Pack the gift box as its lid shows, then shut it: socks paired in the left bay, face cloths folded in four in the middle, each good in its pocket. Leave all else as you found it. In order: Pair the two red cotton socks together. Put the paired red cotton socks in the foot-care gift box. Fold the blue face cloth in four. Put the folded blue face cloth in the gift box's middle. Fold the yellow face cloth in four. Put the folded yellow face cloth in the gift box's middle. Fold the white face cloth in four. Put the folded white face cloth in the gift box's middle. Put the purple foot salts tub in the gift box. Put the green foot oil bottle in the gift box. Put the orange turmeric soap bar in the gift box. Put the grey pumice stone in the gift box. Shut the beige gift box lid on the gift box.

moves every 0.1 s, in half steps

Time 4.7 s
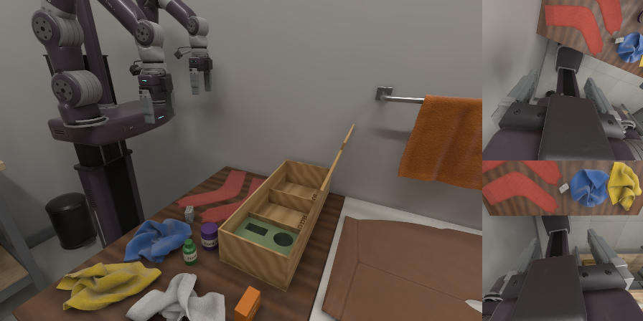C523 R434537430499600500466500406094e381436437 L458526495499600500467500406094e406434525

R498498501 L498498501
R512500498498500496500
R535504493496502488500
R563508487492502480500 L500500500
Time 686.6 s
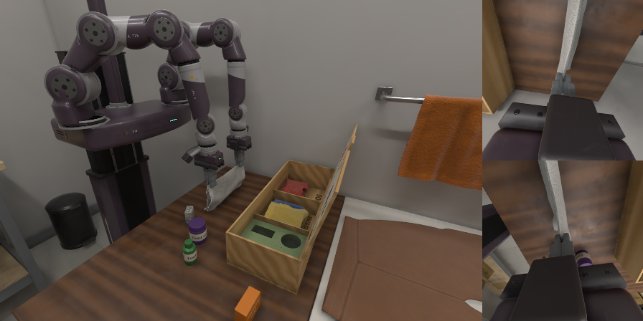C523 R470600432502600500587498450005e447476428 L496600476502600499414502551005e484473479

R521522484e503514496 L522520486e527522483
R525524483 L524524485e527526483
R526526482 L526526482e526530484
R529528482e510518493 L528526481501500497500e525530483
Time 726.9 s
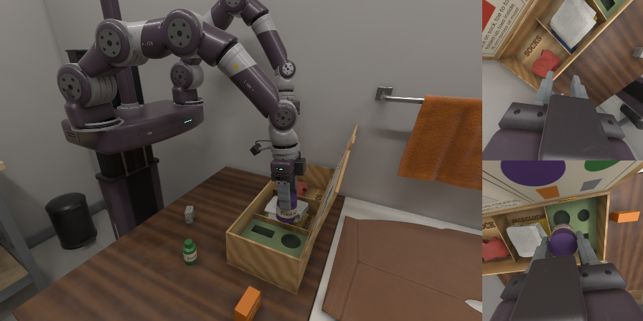C523 R530581379512599494453500412052e469482394 L537561451502598479400500491037e494449475

hold
hold
hold
hold
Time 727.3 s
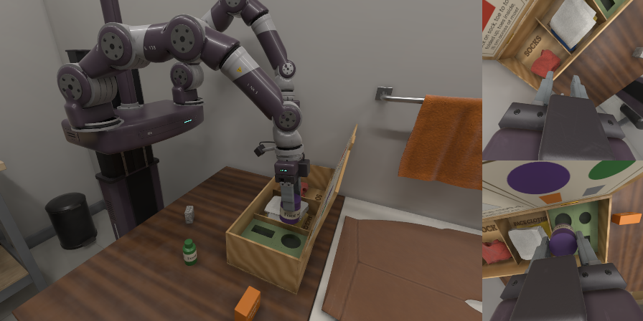C523 R531582379512599493452500412052e469483394 L537561451502598479400500491037e494449475

R504516495
R509536491
R509548491
R506550495
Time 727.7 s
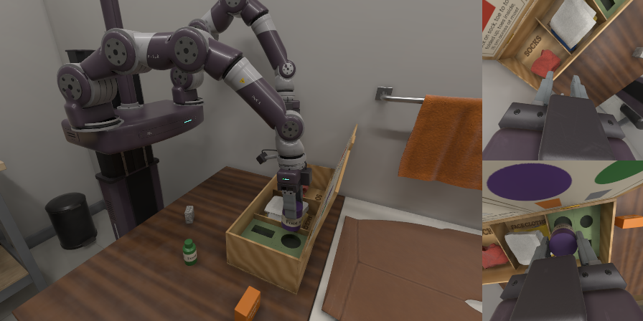C523 R533588378512599494452500412052e471490393 L537561451502598479400500491037e494449475

R501550497
R497544499
R497526499
hold
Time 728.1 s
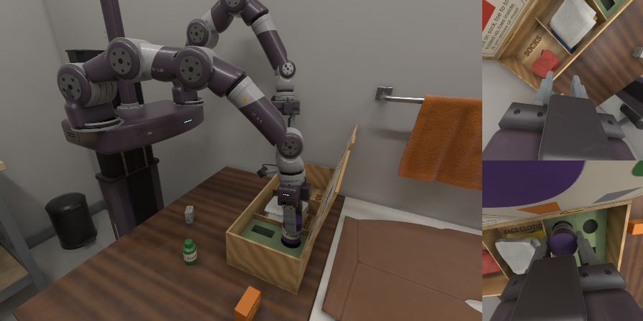C523 R533598378512599494452500412052e473498392 L537561451502598479400500491037e494449475

hold
hold
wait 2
R498502501
R498508501
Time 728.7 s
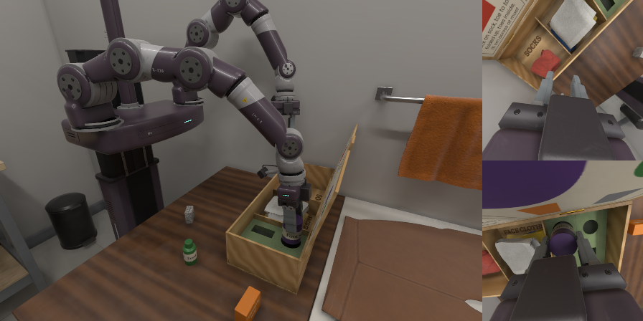C523 R533598378512599493452500412052e473498392 L537561451502598479400500491037e494449475

R498510501
R500508500
R499508498
R497508499
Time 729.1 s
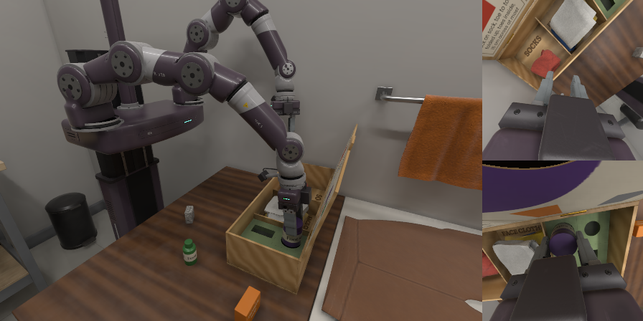C523 R534601378512599494452500412052e473501392 L537561451502598479400500491037e494449475

R497508499
R498508501
R498508501
R497508499
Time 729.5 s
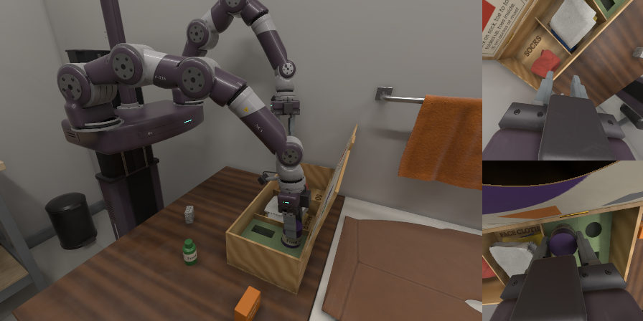C523 R534603378512599494452500412052e473503392 L537561451502598479400500491037e494449475

R497508499
R496510500
R496510500
R497496499
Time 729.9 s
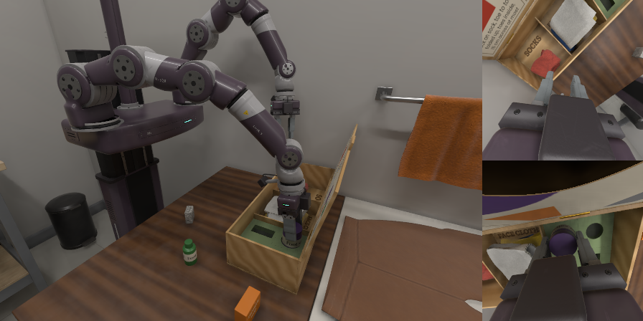C523 R534605378512599493452500412052e473505392 L536561451502598479400500491037e494449475

hold
hold
hold
hold
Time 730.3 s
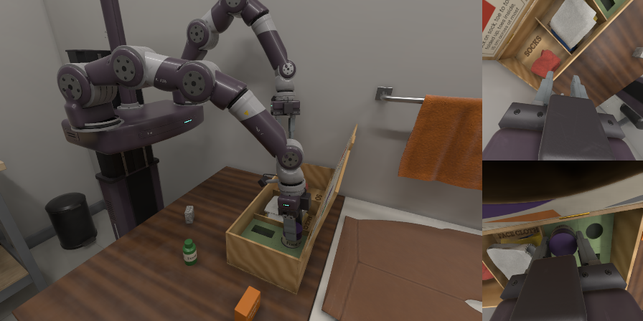C523 R534605377512599494452500412052e473505392 L537561451502598479400500491037e494449475

hold
R496498502
R496502502500500500510
R497500499500500500508
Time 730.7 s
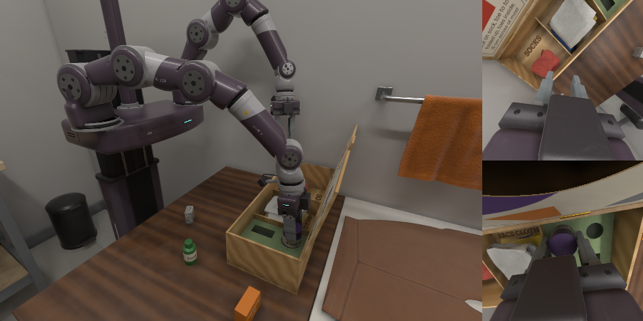C523 R534605378512599493452500412061e473505392 L537561451502598479400500491037e494449475

hold
R497498499
hold
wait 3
R497482499
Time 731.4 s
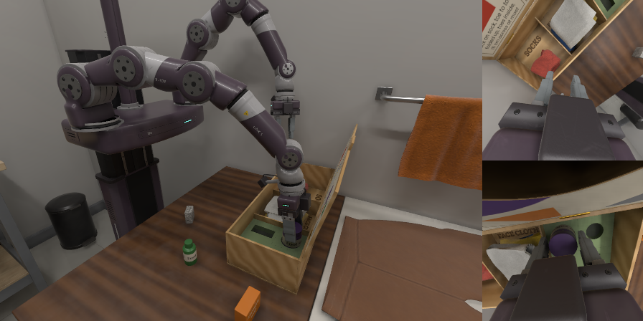C523 R534605377512599493452500412060e473505392 L537561451502598479400500491037e494449475

R496466500
R496456500
R496458500
R497460499
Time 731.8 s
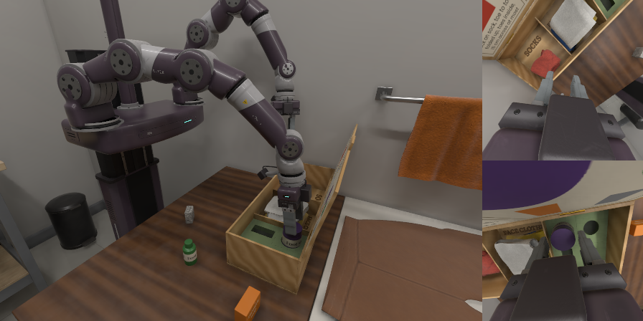C523 R534598378512599493452500412060e473498393 L537561451502598479400500491037e494449475

R496462500500500500500
R491466500
R481470499500500500497
R464470496
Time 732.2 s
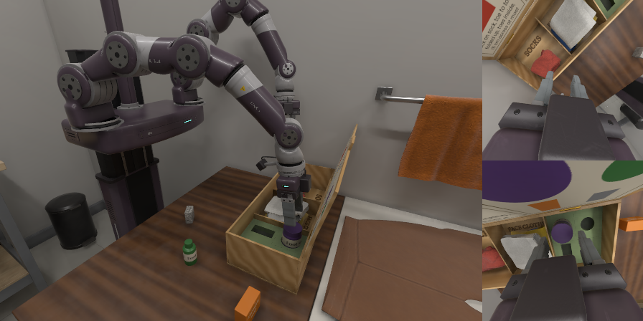C523 R532591377513599493452500412060e471491393 L537561451502598479400500491037e494449475

R446470497
R427474495
R414478495500502500494
R412484492500502500493
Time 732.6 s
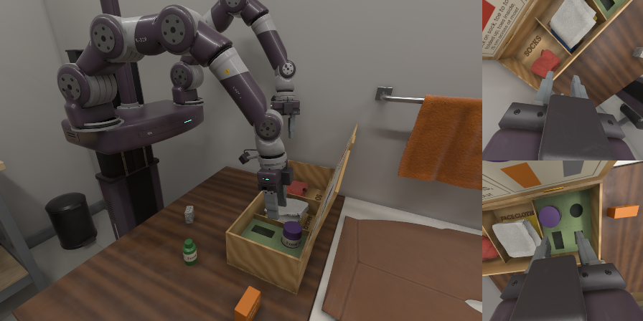C523 R519586377513599493452500412052e465478392 L537561451502598479400500491037e494449475

R412490492501500502495
R414498491501500502500
R414502491501502502497
R411506490
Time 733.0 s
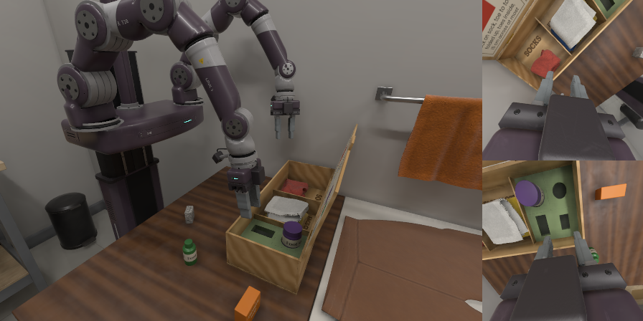C523 R501585375513599494452501413044e458469390 L537561451502598479400500491037e494449475

R409508489
R411510490498502501500
R416510490498502501496
R426510492
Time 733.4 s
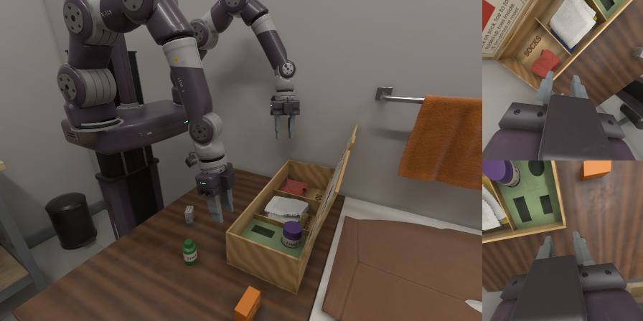C523 R485587373513599493451500413040e451466387 L536561451502598479400500491037e494449475

R436512495
R444516498
R451520496
R454524499
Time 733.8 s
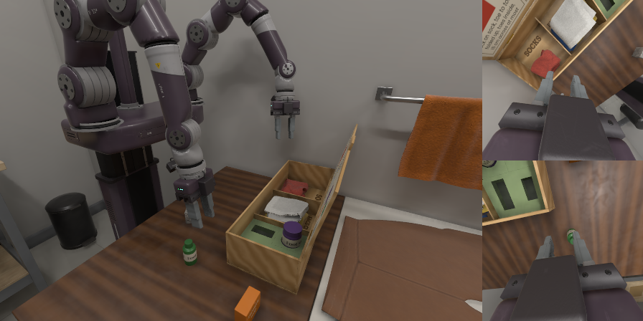C523 R471591372513599493451500413040e445467385 L537561451502598479400500491037e494449475

R460526501
R464530501
R470532500
R475532500
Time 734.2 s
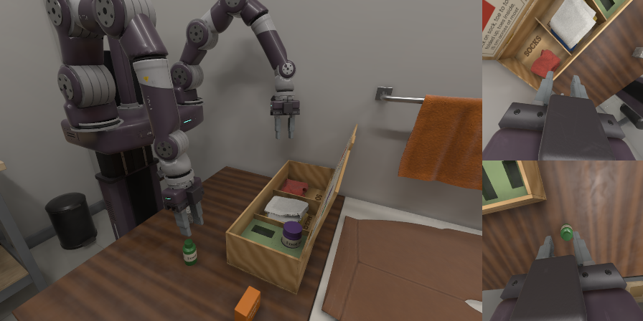C523 R464597372513599493450500413040e440473385 L536561451502598479400500491037e494449475

R479530502
R486518503
hold
hold
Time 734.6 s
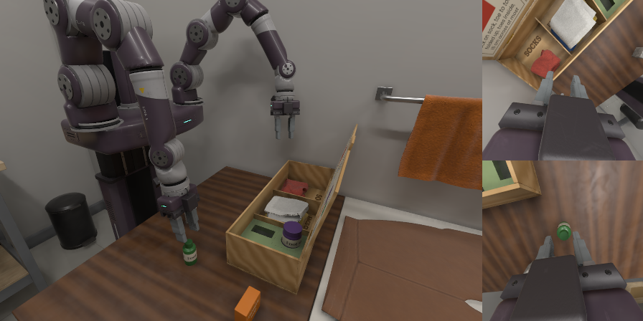C523 R461602372513599493451500413040e438478385 L536561451502598479400500491037e494449475

R494508501501500502497
R488518502501498502495
R488526502
R492526502500500500495
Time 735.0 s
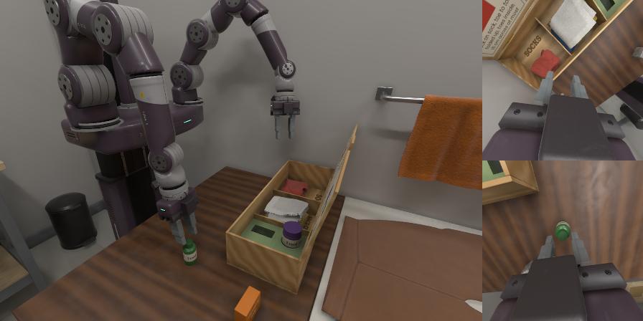C523 R460605372512599494451500413035e438481385 L537561451502598479400500491037e494449475

R496526502
R496522502
R498514501
hold
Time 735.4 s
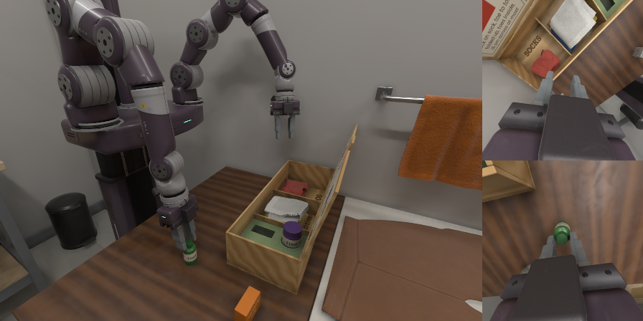C523 R459610373512599494451500413030e437486385 L537561451502598479400500491037e494449475

hold
hold
R500498500500500500495
R502498499
R502500499500500500496
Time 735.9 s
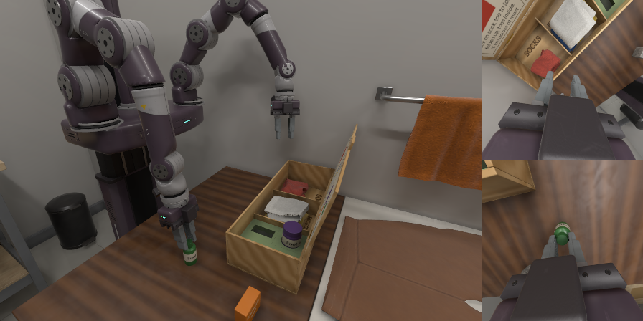C523 R460610372512599494451500413025e438486385 L536561451502598479400500491037e494449475

hold
R500498500499500498496
hold
R498498501500500500496
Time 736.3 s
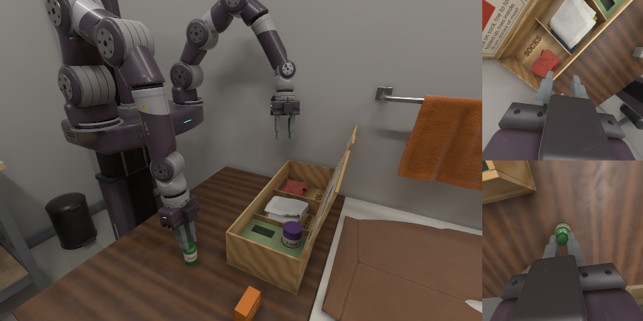C523 R460610372512599493451500413021e437486385 L537561451502598479400500491037e494449475

R496500502500500500505
hold
hold
hold
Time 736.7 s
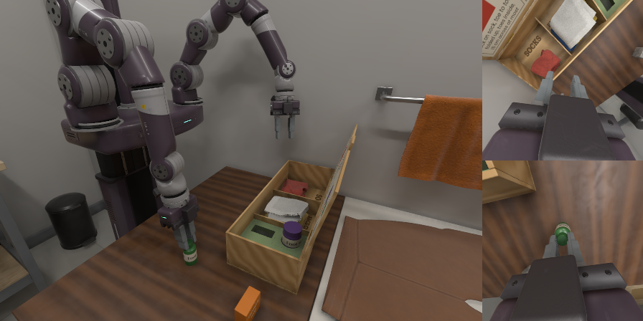C523 R460610372512599493451500413021e437486385 L536561451502598479400500491037e494449475

hold
hold
R499500503
hold
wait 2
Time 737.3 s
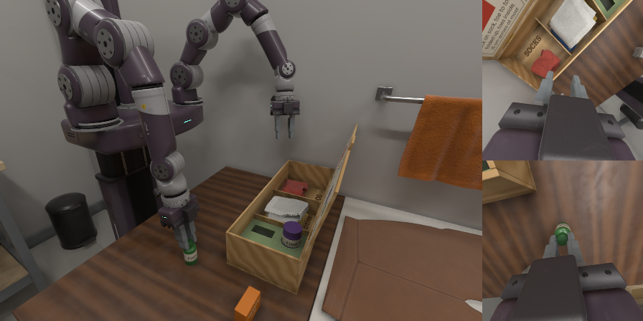C523 R460610373512599493451500413021e437486385 L536561451502598479400500491037e494449475

R498482501
R498466501
R500456500
R500454500
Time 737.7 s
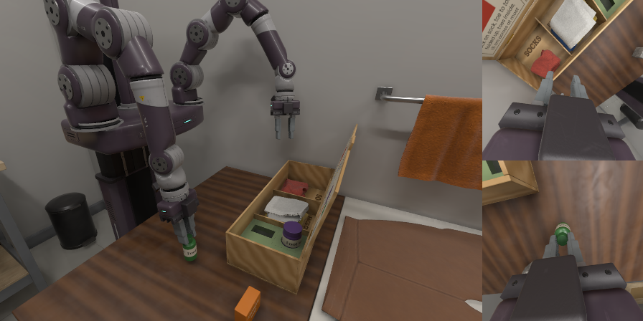C523 R460605373512599493451500413021e437480385 L537561451502598479400500491037e494449475

R500454500
R500454500
R500454500
R502454499
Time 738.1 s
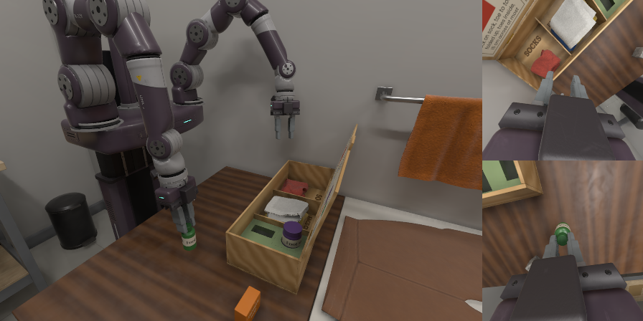C523 R460595372512599493451500413021e437471385 L537561451502598479400500491037e494449475

R508452498
R519450497
R531450495
R542450494
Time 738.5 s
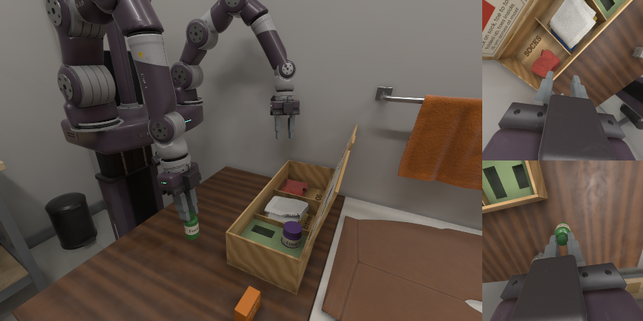C523 R463586372512599493451500413021e441461384 L536561451502598479400500491037e494449475

R550456492
R554464492
R558478490
R561488491
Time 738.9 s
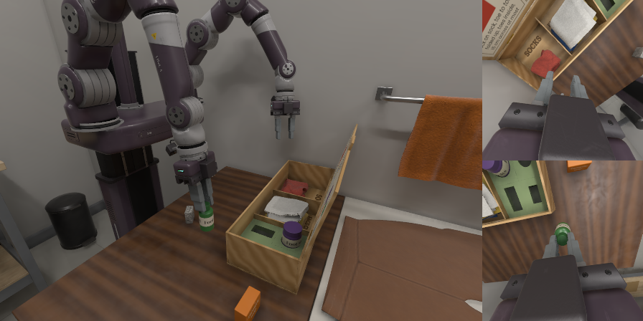C523 R475577370512599493451500413021e447455384 L537561451502598479400500491037e494449475

R568492492
R576494490
R578496489500498500500
R579496488
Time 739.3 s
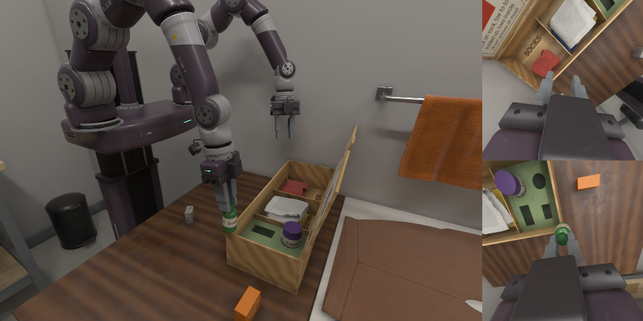C523 R491576368511599494451500413021e453459385 L537561451502598479400500491037e494449475

R579496488
R578498489
R579508488
R581518487
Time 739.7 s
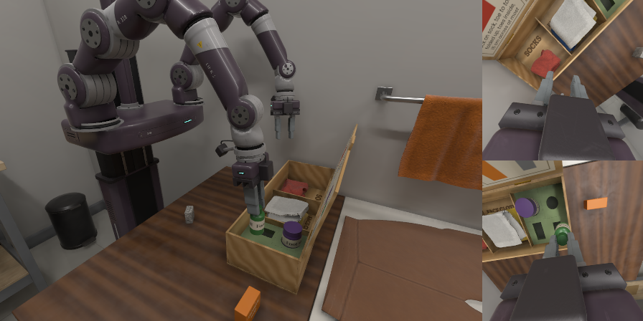C523 R508577365511599494452500412021e460467384 L537561451502598479400500491037e494449475

R574530486499498498500
R563538487
R545540490
R527538495
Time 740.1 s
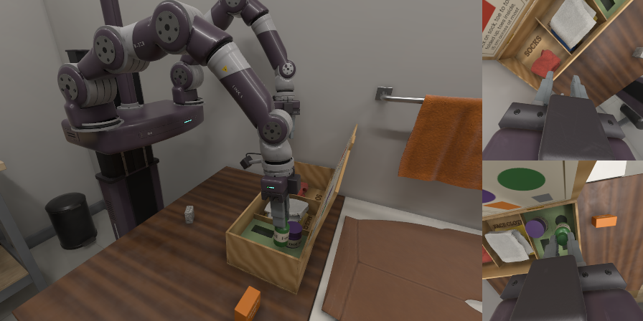C523 R522584363511599494452500412021e467481383 L537561451502598479400500491037e494449475

R512534496
R505536497
R502536499
R500534500
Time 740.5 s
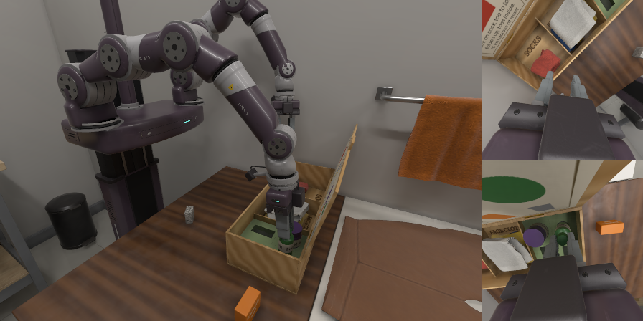C523 R524592362511599494452500412021e469488383 L536561451502598479400500491037e494449475

R500520500
hold
hold
hold
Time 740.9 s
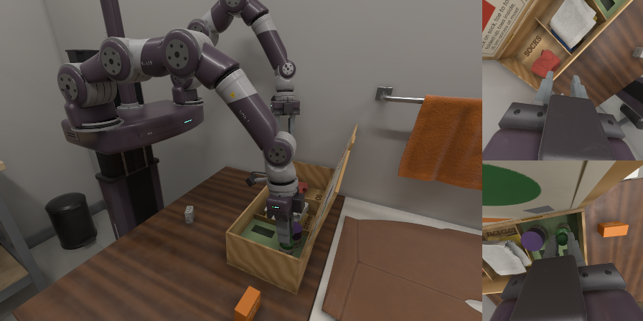C523 R525595362512599493452500412021e470491383 L537561451502598479400500491037e494449475

hold
hold
R497496499
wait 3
R496500500
